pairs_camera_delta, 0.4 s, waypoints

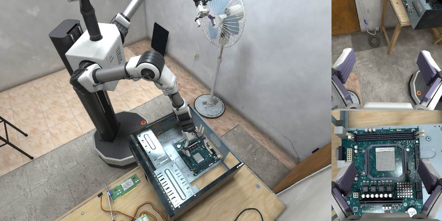R 166 214 953, 35 90 25, -85 42 -32, 96. L 265 -545 1153, 21 97 -14, -95 17 -26, 96. Camera 1745, 0 -62 -78

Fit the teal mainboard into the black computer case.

R: position x=-20 y=-79 z=-89 rotation rx=-4.0 ry=+1.9 rz=-1.3 | L: position x=+0 y=+0 z=+0 rotation rx=+0.1 ry=+0.0 rz=-0.1
